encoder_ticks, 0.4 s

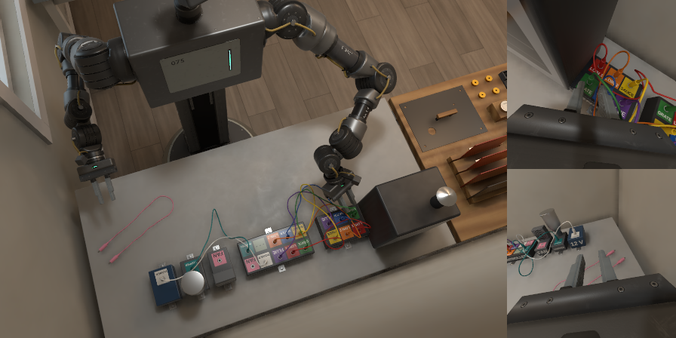R joints -52 14 27 137 -16 -14 31, 301 -400 176, 94 0 -34, 0 -100 0, 26. L joints 35 50 -60 109 -31 -73 114, 553 359 99, 65 28 -70, 39 -92 0, 26. Torso joints 845. Base. Camera 778 -96 1489, -31 13 -94, 32 95 2
1455,2212,2354,3607,1866,1885,2397,26,2441,2612,1362,3287,1693,1214,3347,26,845,0,0,2048

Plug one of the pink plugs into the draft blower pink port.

1454,2213,2354,3608,1866,1885,2398,26,2285,2455,1792,3354,1211,1118,3460,26,844,0,0,2048
